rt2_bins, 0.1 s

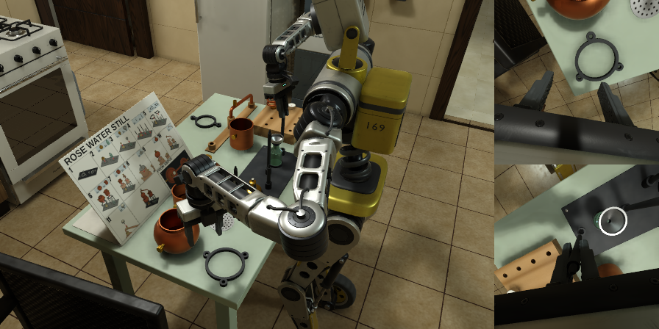R 256 -178 175, -24 8 -97, 32 95 0, 11. L 263 408 150, 0 0 -100, -62 -78 0, 66. Base. Camera -114 1033 945, 30 -72 -62, -92 -39 0

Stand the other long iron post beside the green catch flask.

0 127 130 124 128 128 128 254 128 128 128 128 128 128 103 128 128 128
